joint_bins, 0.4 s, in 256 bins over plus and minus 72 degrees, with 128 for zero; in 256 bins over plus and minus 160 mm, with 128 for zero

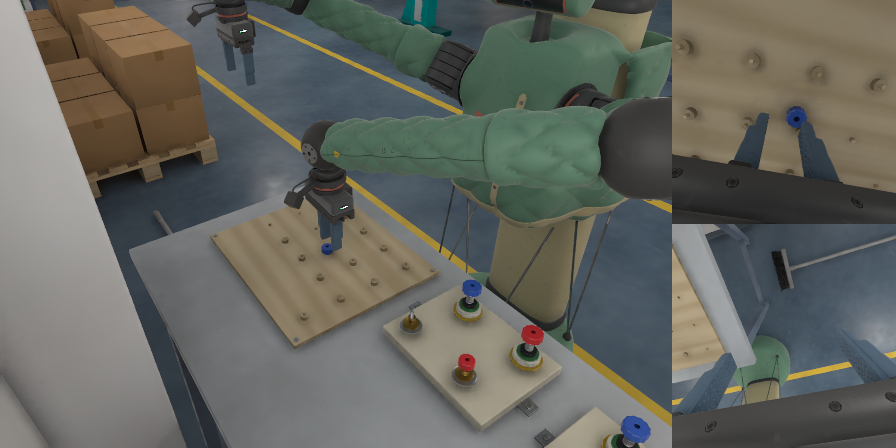R joints 125 64 -100 112 -68 104 -130, 645 -369 1090, 0 0 -100, 0 -100 0, 110. L joints 119 34 -116 116 108 -73 74, 660 63 877, 0 1 -100, 0 -100 -1, 34. Torso joints 466. Camera 1049 764 1497, -40 -70 -59, -86 52 -3

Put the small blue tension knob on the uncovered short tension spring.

128 128 128 128 128 128 128 255 127 126 129 127 128 128 129 78 128
